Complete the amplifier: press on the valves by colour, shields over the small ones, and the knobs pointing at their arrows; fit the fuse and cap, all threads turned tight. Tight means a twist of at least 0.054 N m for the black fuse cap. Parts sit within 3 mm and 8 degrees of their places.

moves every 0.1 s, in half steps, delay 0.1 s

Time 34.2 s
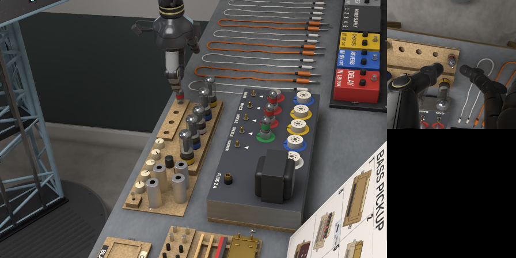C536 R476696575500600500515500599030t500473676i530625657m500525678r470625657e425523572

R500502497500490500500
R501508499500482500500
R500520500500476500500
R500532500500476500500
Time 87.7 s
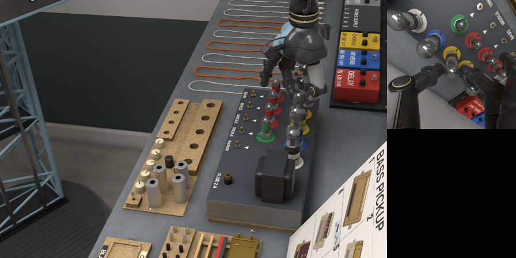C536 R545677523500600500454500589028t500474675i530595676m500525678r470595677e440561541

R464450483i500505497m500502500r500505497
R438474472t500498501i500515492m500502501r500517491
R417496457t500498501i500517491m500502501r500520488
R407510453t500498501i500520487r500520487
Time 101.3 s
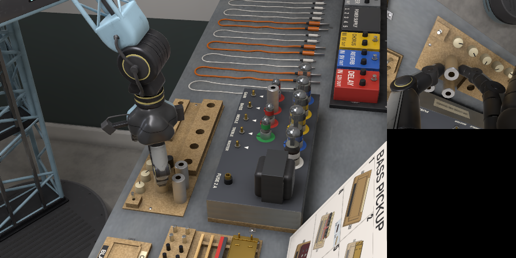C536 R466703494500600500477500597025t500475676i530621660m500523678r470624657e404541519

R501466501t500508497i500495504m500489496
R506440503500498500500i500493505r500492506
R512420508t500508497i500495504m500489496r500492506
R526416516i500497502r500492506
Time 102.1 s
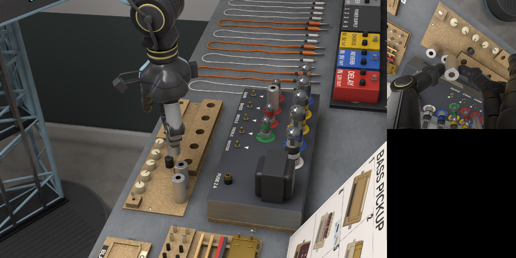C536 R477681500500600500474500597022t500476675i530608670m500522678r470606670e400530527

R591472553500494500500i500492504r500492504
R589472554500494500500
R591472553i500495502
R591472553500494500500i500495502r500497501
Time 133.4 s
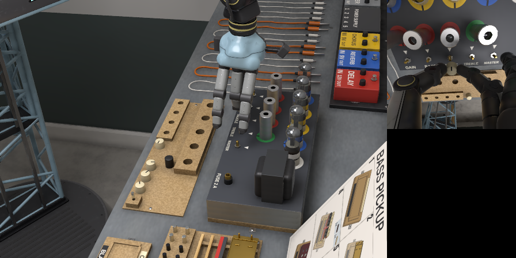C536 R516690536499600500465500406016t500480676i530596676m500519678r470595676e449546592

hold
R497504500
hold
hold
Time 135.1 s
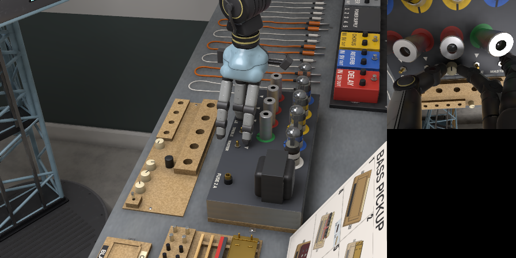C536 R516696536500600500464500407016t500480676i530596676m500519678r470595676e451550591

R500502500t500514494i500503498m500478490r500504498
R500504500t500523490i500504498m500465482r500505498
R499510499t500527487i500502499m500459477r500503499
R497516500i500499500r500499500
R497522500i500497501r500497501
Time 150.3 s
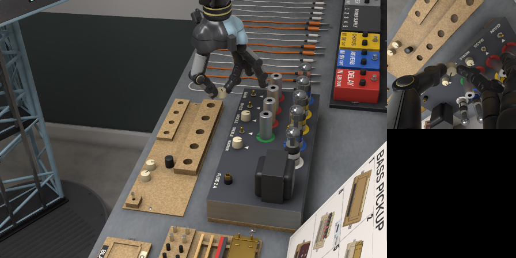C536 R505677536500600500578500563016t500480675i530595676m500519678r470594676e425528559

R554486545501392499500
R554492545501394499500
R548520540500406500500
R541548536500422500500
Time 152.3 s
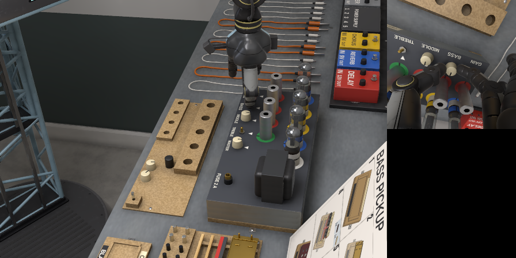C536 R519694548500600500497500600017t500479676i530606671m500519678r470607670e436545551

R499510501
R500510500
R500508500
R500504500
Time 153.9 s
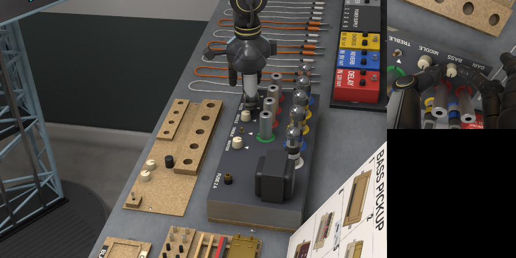C536 R519698548500600500497500600014t500481674i530596675m500518676r470596676e438548551

R500500500r500499500
R500494500
R500494500
Rt500523490i500499501m500465482r500499500
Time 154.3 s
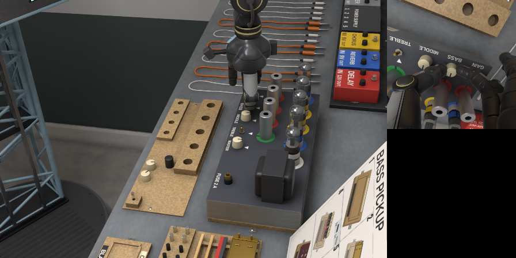C536 R519697548500600500497500600014t500480674i530595676m500518676r470595676e437548550

Rt500524489m500464481
Rt500525488m500462479
Rt500519492m500470486
Rt500507498m500489497
R500498500t500499500i500501500m500500501
Rm500500499
R500498500t500500499m500500499
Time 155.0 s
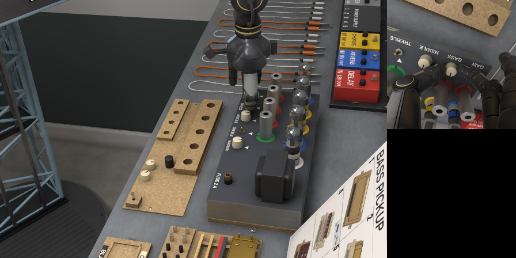C536 R519697548500600500497500600018t500478675i530595677m500519677r470594676e437547550

R500484500t500500499m500500499
R496468499i500501499m500501500r500502499
R477458486500494500500t500498500m500502500
R454460473500488500500i500511494r500512495
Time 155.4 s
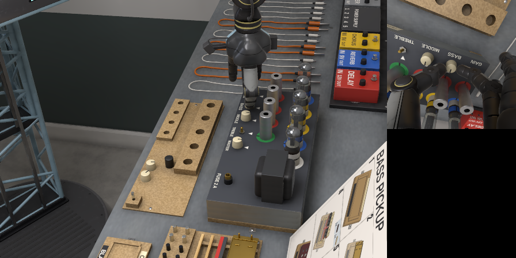C536 R518693548500600500496500600019t500478675i530596676m500520677r470594676e436545551

R429476455500480500500t500497501i500517490m500503501r500519490
R412494447500476500500t500497501i500521486m500503501r500517490
R404510442500472500500i500516489r500515489
R404514442500472500500i500512491r500512490
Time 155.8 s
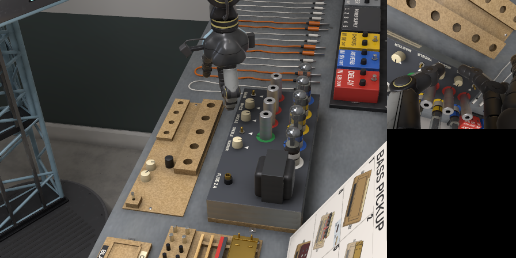C536 R501690537501600500479501598025t500475675i530617663m500523678r470614665e423536543

R402516443501472501500i500507494r500509493
R402516443501474501500t500499500r500506496
R404516442501474501500i500502498r500503498
R404518442500474500500e447488463
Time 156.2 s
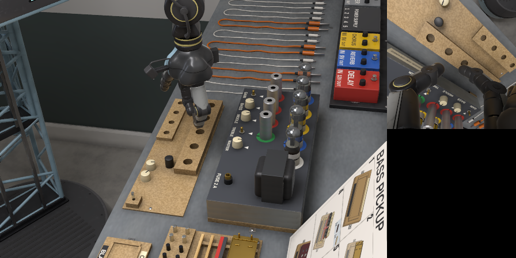C536 R481693526500600500460500592027t500474676i530624658m500524678r470625657e411533533

R405520443500472500500i500501499
R408524446499474501500r500502498
R424534455499480501500
R445542468500486500500
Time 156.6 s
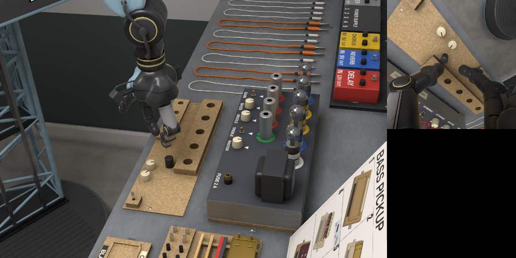C536 R465697516500600500446501584027t500474676i530624657m500524678r470623659e403532527

R473538485
R491528495
R500514500499500501500
hold
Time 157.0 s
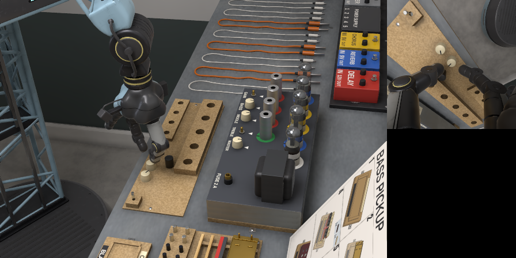C536 R459704513500600500442500581027t500474676i530624657m500524678r470623659e402536522

hold
hold
R500514500
R500528500
R499536499
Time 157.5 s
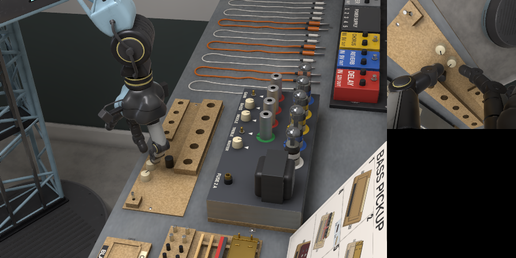C536 R459705513500600499442500581027t500474676i530624657m500524678r470623659e403536522

R499532499t500501500m500499500r500502498
R500522500t500505500m500496500
R500512500t500508500
R500504500t500504500m500496500
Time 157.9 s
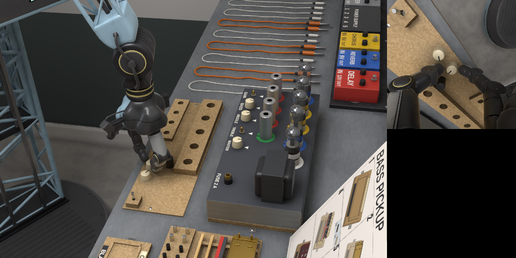C536 R459712512500600500442500581023t500476676i530624657m500522678r470622659e407541521

Rt500504500m500496500
Rt500501500m500498500r500502498
R500496500t500504499i500497503m500494498r500500499
R501484501t500506498i500494505m500490496r500496503
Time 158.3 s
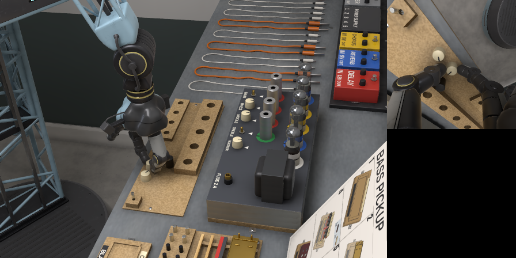C536 R459712512500600499442500581018t500479676i530624657m500520678r470621660e407541521

R507466501t500507497i500493506m500489496r500493505
R526446505500502500500t500508497i500492506m500489496r500494505
R550434509500504500500i500492506r500496503
R575438513500508500500i500492506r500498501
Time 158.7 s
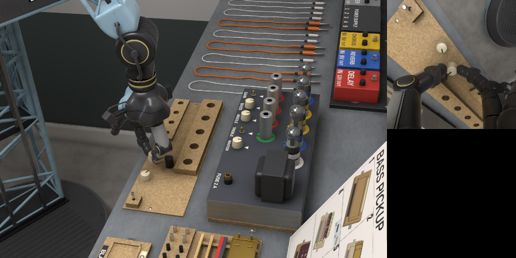C536 R464702513500600499443501582016t500480675i530615665m500519677r470611668e404536524

R591450517501508501500i500492505
R601460518501510501500i500492505r500498501
R605464520500510500500i500492505r500495503
R604468521500510500500i500492505r500494503
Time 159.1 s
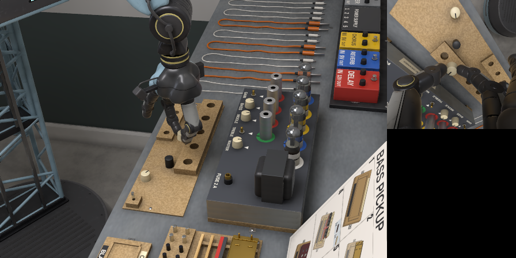C536 R484693517499600500449500586016t500480675i530605671m500519677r470607670e410537527

R604470521500508500500i500492504r500495503
R604474518500510497500i500493503r500495502
R598480519499510499500i500495502r500495502
R578496516
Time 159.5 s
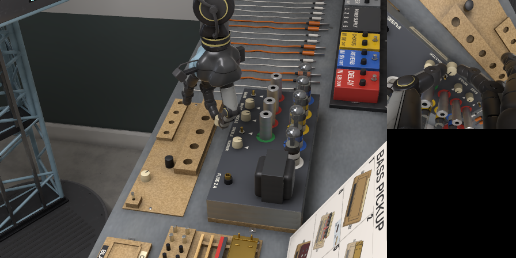C536 R503688520500600500454500589016t500480675i530597675m500519677r470601674e417541530

R555514511500504500500i500498501r500495502
R527524503
R508522500
R500514500
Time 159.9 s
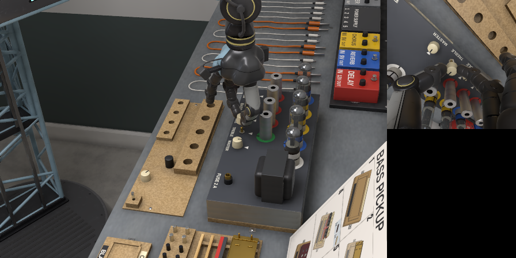C536 R513690522499600500457499590016t500480675i530595676m500519677r470595676e425548532

hold
hold
hold
hold
R499504499
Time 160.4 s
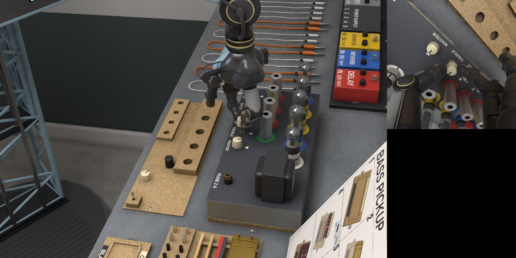C536 R513692523499600500456500590016t500480675i530595676m500519677r470595676e426549532

R499508499
R499510499
R499510501499498499500
R499512501
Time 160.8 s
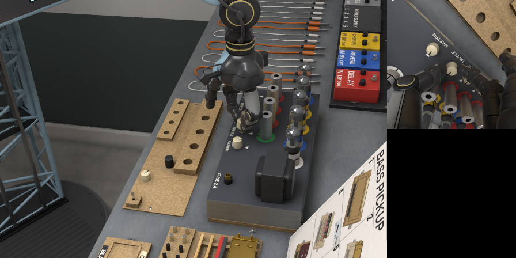C536 R513693522500600500456500590016t500480675i530595676m500519677r470595676e426549532

R499512501500500500500
R499512499
R499510499
hold
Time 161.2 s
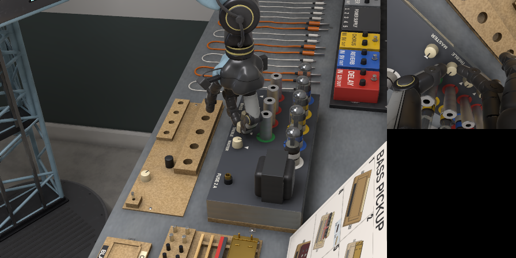C536 R512696522500600500456500590016t500480675i530595676m500519677r470595676e427551532

R500502500
hold
R500500500
Rt500510497i500502499m500485495r500502499
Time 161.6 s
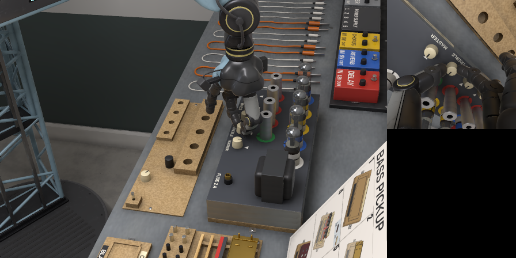C536 R512696522500600500456500590016t500480675i530595676m500519677r470595676e427551532

R500500500t500518493i500505498m500473488r500505498
R500504500t500527487i500504498m500461479r500504498
R500510500i500501500m500461478r500501500
R500516500i500498501m500461478r500497501
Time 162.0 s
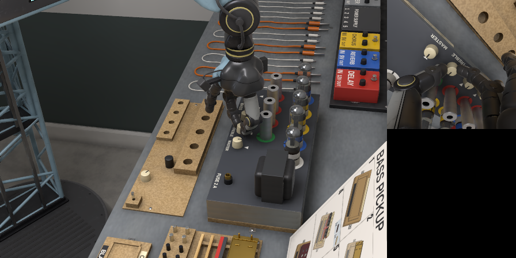C536 R512697522500600500456500590014t500482675i530599674m500518677r470599674e427551532

R500522500i500497501m500460478
R500526500i500497501r500497501
R500526500
R499522501
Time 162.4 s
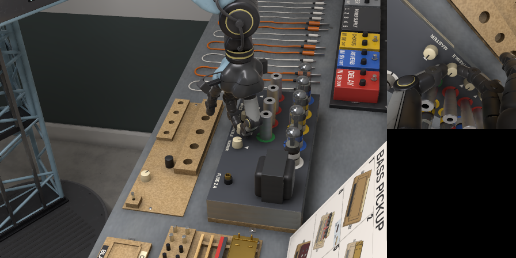C536 R513698522500600500456500590013t500482674i530595676m500518676r470595676e428552531

R499514501
R499506501
R500498500
R500494500
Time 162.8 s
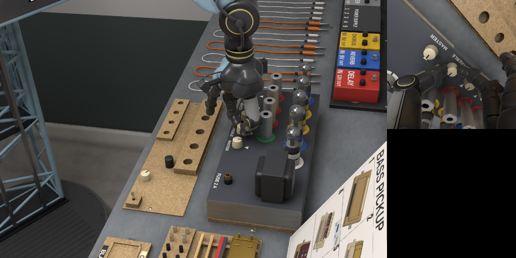C536 R512697522500600500456500590013t500482675i530595676m500518677r470595676e427552531

R500494500
R499494501
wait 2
R500496500t500514494m500479491
R500498500t500501500m500499500
Rt500499500m500501500
R500496500
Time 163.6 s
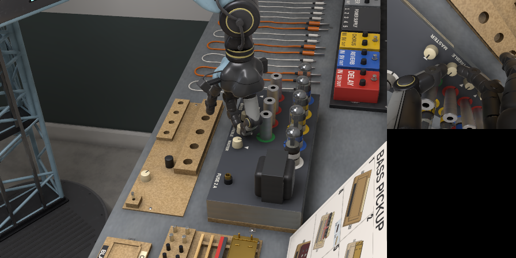C536 R512697522500600500456500590015t500481675i530595676m500519677r470595676e427552532

R499482501t500500499
R493466499t500501499
R473458491500504500500t500498499m500502499
R449464482500506500500t500495500i500510495m500503500r500510495
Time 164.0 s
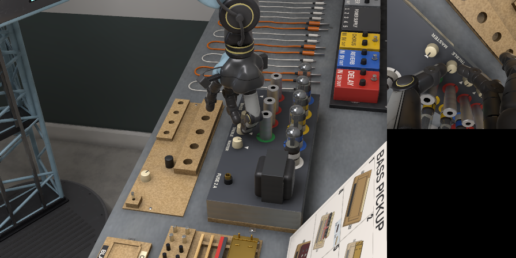C536 R512692522500600499456500590017t500480675i530595676m500520677r470595676e424547532

R423480471500510500500t500495501i500519489m500504501r500516491
R403498466500512500500t500496501i500520488r500517490
R391512463501514501500i500518488r500515490
R390518462501514501500i500511492r500511492e451468484
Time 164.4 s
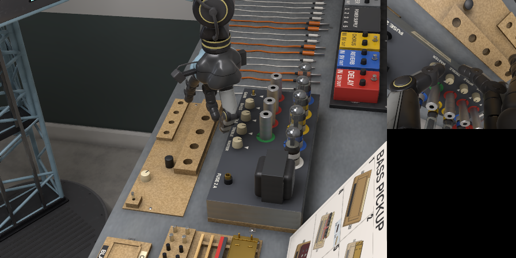C536 R495689516500600499463501593025t500475675i530614665m500524678r470611667e413538529

R393520462501514501500i500507494m500501500r500509493e453474486
R394520463500514500500t500499500r500507495e454478484
R393524462500514500500i500505496e454484481
R397528463501514501500i500503497r500502498e461488480
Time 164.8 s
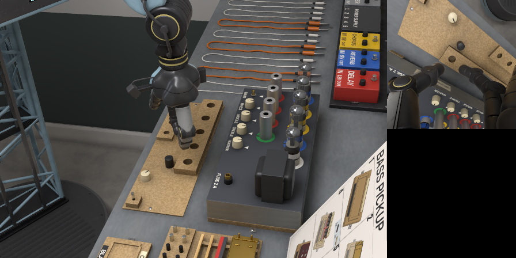C536 R476693510500600499471501596027t500474675i530620661m500524678r470622659e406534527

R414538471501512501500i500504496e475502479
R440542482r500501499e491512480
R467538488499504501500i500501499r500503497e504518484
R489528497r500503497e511516491
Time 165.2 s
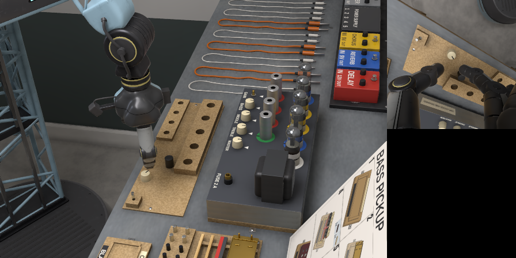C536 R458700504500600500479500598028t500474675i530624657m500524678r470620661e400534523

R500516500r500505496e510510498
Re504504501
Rr500505496
Rr500503497
